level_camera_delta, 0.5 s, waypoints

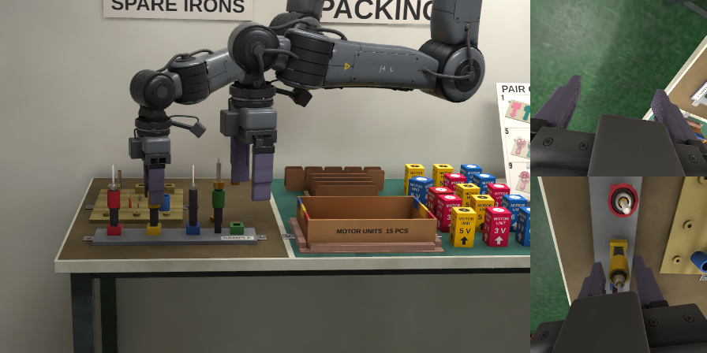R -206 438 1409, 0 100 0, -32 0 95, 39. L -14 322 1113, 0 100 0, -33 0 94, 94. Base. Camera 528, 1 27 96, 100 -3 0

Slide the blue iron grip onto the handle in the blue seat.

R500421506500493500500 L500500500
